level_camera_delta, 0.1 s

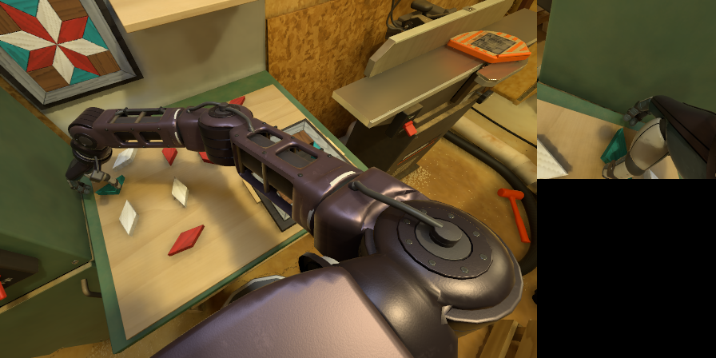R -420 478 273, 0 100 0, -99 0 -13, 62, tips 13 2 105, 20 76 105, 5 77 105, -8 34 56, -18 33 50. Base. Head -32 58. Camera 525, 0 85 53, 100 0 0

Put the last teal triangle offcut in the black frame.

R501501501500500500493t500503500i500496500m500496500r500500500l500500499 B500500500
